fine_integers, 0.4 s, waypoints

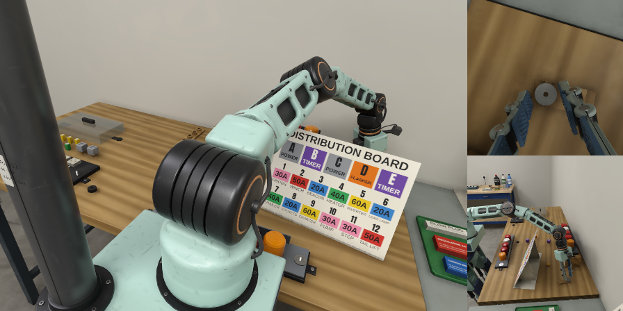R 730 -297 49, 18 -28 -94, -83 -55 1, 38. Base. Camera -225 -112 558, 82 28 -49, 36 -93 8
72962,-29700,4925,25899,-13929,4429,3793,0,0,0

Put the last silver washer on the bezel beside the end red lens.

73296,-30192,3245,25911,-13924,4440,3794,-1,6,0
